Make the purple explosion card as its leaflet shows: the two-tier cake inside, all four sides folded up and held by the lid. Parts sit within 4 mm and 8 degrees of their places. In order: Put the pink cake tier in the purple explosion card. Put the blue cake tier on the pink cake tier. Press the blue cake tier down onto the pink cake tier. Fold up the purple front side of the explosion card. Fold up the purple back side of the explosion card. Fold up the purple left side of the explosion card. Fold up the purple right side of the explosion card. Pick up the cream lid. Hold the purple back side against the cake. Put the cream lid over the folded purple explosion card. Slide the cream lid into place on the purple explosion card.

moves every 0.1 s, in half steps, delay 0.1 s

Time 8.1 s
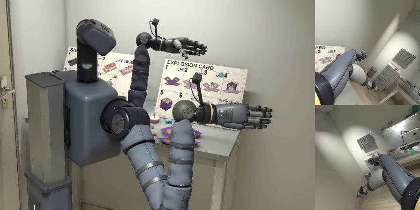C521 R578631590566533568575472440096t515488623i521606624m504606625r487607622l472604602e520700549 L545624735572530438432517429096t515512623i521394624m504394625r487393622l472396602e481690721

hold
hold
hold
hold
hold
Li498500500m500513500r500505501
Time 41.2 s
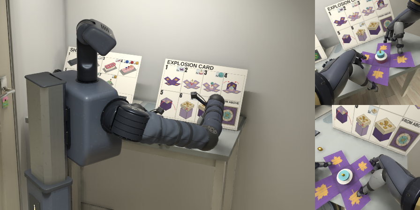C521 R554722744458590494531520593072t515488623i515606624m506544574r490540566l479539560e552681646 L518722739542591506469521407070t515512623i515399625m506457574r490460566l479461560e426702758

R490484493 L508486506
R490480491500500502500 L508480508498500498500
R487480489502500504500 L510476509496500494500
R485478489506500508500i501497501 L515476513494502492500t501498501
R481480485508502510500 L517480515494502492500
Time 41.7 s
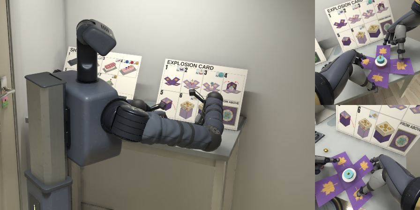C521 R551717742455589497531519593073t515488623i515608623m506544574r490540566l479539560e555680642 L521717741545589503469519407071t514514622i515399625m506457574r490460566l479461560e426700759

R479484481508502510500i501496502 L519482519492502490500t502497501
R477486479509502512500 L523484521489502489500t501497501
R475490477511500513500 L525490523489502489500t501496501e490492506
R475492477511502513500 L525492523489502487500e490492506
R473496475511502513500 L527496525487502485500
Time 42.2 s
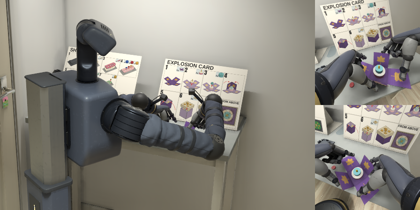C521 R544713737447584506532513594072t515488623i516605624m506544574r490540566l479539560e557685632 L528713746553584494468514406068t516511623i515399625m506457574r490460566l479461560e424698760

R471502475511502513500 L527498525487502487500t501499501
R473506477511500511500i500499500 L525502523491500488500t500500501
R475506481506500510500i499501500m500499500 L525504521494500492500
R481504487 L519504513496500496500
R490502493502500502500i500501500 L510500507t500501500
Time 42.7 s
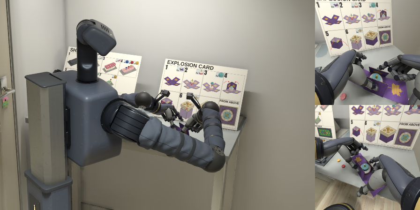C521 R537713731440579513532509594072t515488623i515606624m506543574r490540566l479539560e556691624 L535713751560579487468509406068t516511623i515399625m506457574r490460566l479461560e424699760

hold
R502498502500500500500m500501500 L498500498
R517496511496500496500 L483498487504500502500
R529494525492498492500 L469496476508500508500
R540492534485498485500 L458492466515498515500e506492504
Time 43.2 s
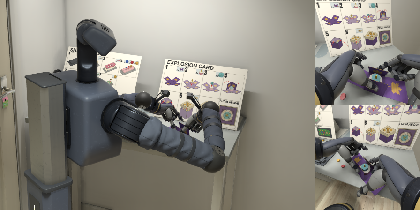C521 R539713733441580512532510594072t515488623i515606624m506544574r490540566l479539560e556691624 L533713750559580489468510406069t516512623i515399625m506457574r490460566l479461560e423699760

R542490538483496481500 L456490462517496521500t499500500e518488505
R536490530485498481500 L466490470515496517500
R527492519489500487500 L475494481513500513500
R522494509497504488500 L482494499510506507500
R524494501503508488500 L483494513508512506500
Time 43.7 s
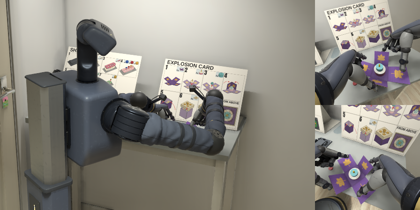C521 R549711740453588501533516593072t515488623i515606624m506544574r490540566l479539560e556680638 L523711744548588501467519408069t515512623i515399625m506457574r490460566l479461560e425697761

R524494493509512488500 L483496527506518504500
R525494487513514489500 L486496537504522500500
R523496483517516489500 L486498547504526498500
R523498479519518489500 L491498551504528498500
R519502477519518489500 L501500552504528496500
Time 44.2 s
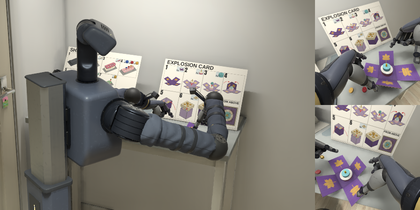C521 R556710737464592518546500589072t515488623i515606624m506544574r490540566l479539560e559683628 L519710754547588495448523417069t515512623i515399625m506457574r490460566l479461560e410690766

R517508475519518489500 L513504551504528496500
R515510473522518491500 L523508553502528496500e477470511
R515512471522516491500 L529510553502528496500
R513512473518516491500e495524448 L528510549504526496500
R509512476516516491500e492522456 L528510543504524496500
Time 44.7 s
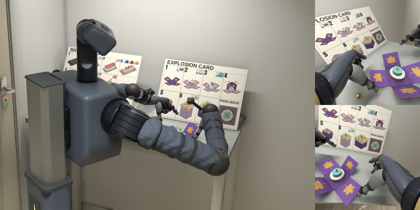C521 R561712731477589540559480578072t515488623i515606624m506544574r490540566l479539560e559690613 L525712767547587485430527434069t515512623i515399625m506457574r490460566l479461560e405683769

R507512480514514493500 L526510539502520496500
R507508484512510493500 L522506531502516496500
R504506492 L511504515
L504500506500504500500
R500500500502500500500 L500502500
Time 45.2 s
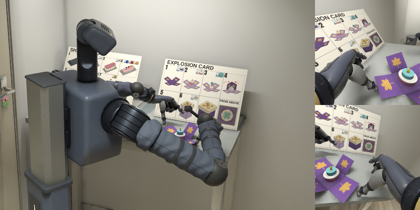C521 R563714728485586548563471572072t515488623i515606624m506544574r490540566l479539560e557694607 L529714773547586481423529443069t515512623i515399625m506457574r490460566l479461560e407680770

hold
hold
R498510500500504500500 L504510502500502500500
R494520500500508500500 L508520506500506500500
R490526501500510500500 L510526507500510500500
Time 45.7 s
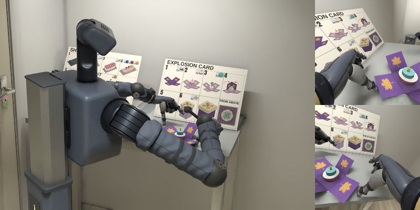C521 R562716728486586549565470570072t515488623i515606624m506544574r490540566l479539560e555696607 L530716773546586479422529445069t515512623i515399625m506457574r490460566l479461560e408680770

R492524500500508500500 L510524509500510500500
R494520500500506500500 L506520506
R498514502 L502514500
R494508506 L504506492
R493502512 L507500488
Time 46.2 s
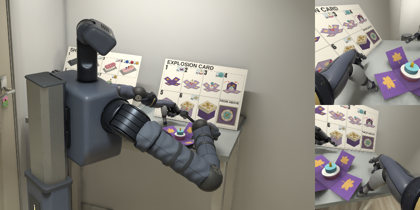C521 R561720729488586550568470567072t515488623i515606624m506544574r490540566l479539560e553700608 L532720774545586477419529449069t515512623i515399625m506457574r490460566l479461560e410681770

R493494512 L507494488
R495488510 L506486492
R492480508 L505478490500500498500
R491474510502498502500 L507476488498500498500t501501500
R491474514504498504500 L509476486496502498500
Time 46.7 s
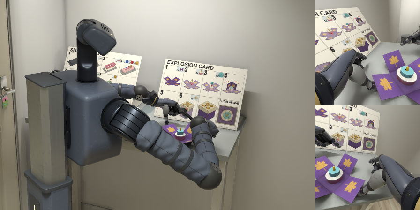C521 R559717731487586550568471567072t515488623i515606624m506544574r490540566l479539560e553700611 L534717771546586477419529449069t514512623i515399625m506457574r490460566l479461560e411681770

R491476518504498504500 L513476481494502496500
R487480521504498506500 L515480479494502496500
R485480523506498506500e503494520 L515482475494502496500t501500500
R483482527506498506500t501500500 L517484473494502494500e512498501
R483486529506498506500 L517486473492502494500t501500500e512498501
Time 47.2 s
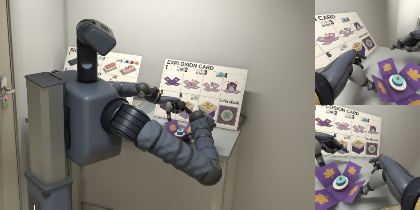C521 R555711738482582554568471567072t515488623i515606624m506544574r490540566l479539560e553699616 L538711765549583471419529449070t515513623i515399625m506457574r490460566l479461560e414681770

R481492529506496508500 L519490473492504494500
R481494529506496508500 L519494471492504494500
R481498527506498504500 L519498471494502496500
R483500525504500502500 L517502473496500498500t500499500
R489504519502500502500 L511502479498500498500
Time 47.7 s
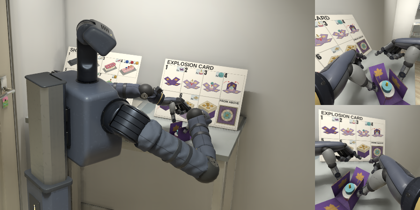C521 R550710745477579557568471567072t515488623i515606624m506544574r490540566l479539560e551700623 L543710758551579465419529449070t515512623i515399625m506457574r490460566l479461560e418683769

R493502512 L507502488
R496502506 L504502496t501500500
hold
hold
hold
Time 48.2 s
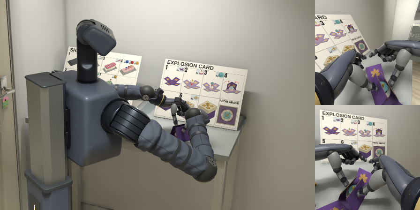C521 R549710747477578558568471567072t515487623i515606624m506544574r490540566l479539560e550701624 L544710756551578465420529448069t515512623i515399625m506457574r490460566l479461560e419684769

Lt500500501
R502500496 L498500502
R507500488 L493500510
R513500477498500498500 L485500521502500502500
R520502467496502494500 L478502533506498504500
R524504461492504492500 L474504539510496505500
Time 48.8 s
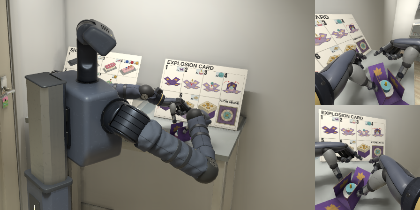C521 R552710743479579557568470567072t515488623i515606624m506544574r490540566l479539560e552700620 L541711760550580466419529449069t515512623i515399625m506457574r490460566l479461560e417682770

R526506457490504493500 L474504541510496507500
R522504461492504492500t500511502i500495502 L476502537510496507500t500495501i500501500
R517502473494502494500t500517502i500489502 L479498529508498506500l500500499
R509496486496500496500i500489501 L479494521506498504500i500499500
R508494492t499510500i499488500 L465490524504494506500i500497499
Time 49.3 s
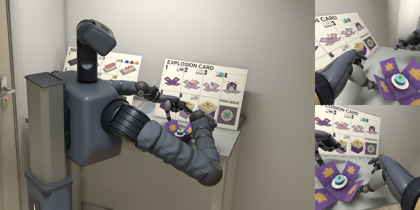C521 R557711734485584552568471567051t515503625i515595626m506544574r490540566l479539560e554698614 L535711769547585475419529449062t515507624i515403626m506457574r490460566l479461559e412679771

R508496492496498498500t500509499i500490499 L443488529502490508500i500496499
R508496492494494500500t500510500i500489500e514478493 L421488528500488508500i500498499l500500501
R508496492494492502500t500501500i500499500 L405490527498486508500
R508496496494488504500t500501500i500499500m500500499r500500499l500500499 L399492525496486508500
R506500500494486506500t500502500i500495500m500499500r500499500 L399492523494486508500
